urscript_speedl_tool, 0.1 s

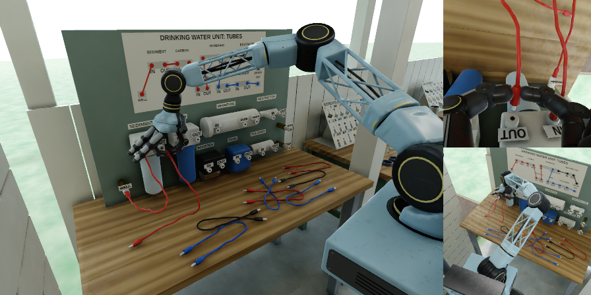R -216 392 858, -20 98 1, -79 -15 -59, 8, tips 0 -18 157, 30 127 154, 0 14 159, -30 126 156. Base. Camera 636, -1 39 92, 100 3 0

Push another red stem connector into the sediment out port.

speedl(in_tool([-0.032, 0.004, 0.010, 0.01, -0.13, -0.02]), a=5)
rq_move(255)
set_thumb([0.000, 0.000, 0.000])
set_index([0.000, 0.000, 0.000])
set_middle([0.000, 0.000, 0.000])
set_ring([0.000, 0.000, 0.000])
set_base([0.000, 0.000, 0.00])
